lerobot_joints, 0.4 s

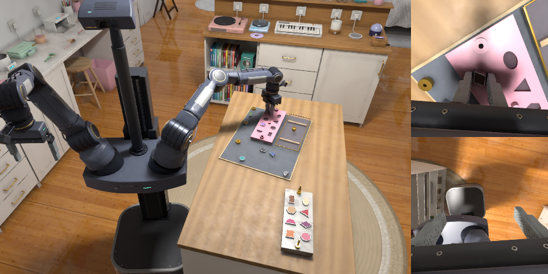R joints -12 11 14 67 -22 110 20, 395 -203 1285, 0 0 -100, 0 -100 0, 110. L joints -27 -62 -101 44 -56 83 10, -306 678 926, 0 0 -100, 88 48 0, 24. Torso joints 531. Base. Camera 1144 317 1983, -76 1 -65, 2 100 -1
{"right_j1.pos": -12.1, "right_j2.pos": 10.5, "right_j3.pos": 14.0, "right_j4.pos": 67.2, "right_j5.pos": -21.9, "right_j6.pos": 110.4, "right_j7.pos": 19.9, "right_grip.pos": 100, "left_j1.pos": -26.9, "left_j2.pos": -62.0, "left_j3.pos": -101.5, "left_j4.pos": 43.9, "left_j5.pos": -55.9, "left_j6.pos": 83.3, "left_j7.pos": 9.8, "left_grip.pos": 22, "t1.pos": 531.2, "forward.pos": 0.0, "left.pos": 0.0, "turn_left.pos": 0.0}

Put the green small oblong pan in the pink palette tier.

{"right_j1.pos": -12.1, "right_j2.pos": 10.5, "right_j3.pos": 14.0, "right_j4.pos": 67.2, "right_j5.pos": -21.9, "right_j6.pos": 110.4, "right_j7.pos": 19.9, "right_grip.pos": 100, "left_j1.pos": -20.4, "left_j2.pos": -59.4, "left_j3.pos": -98.2, "left_j4.pos": 49.8, "left_j5.pos": -54.9, "left_j6.pos": 84.3, "left_j7.pos": 0.6, "left_grip.pos": 36, "t1.pos": 531.2, "forward.pos": 0.1, "left.pos": 0.0, "turn_left.pos": 0.0}
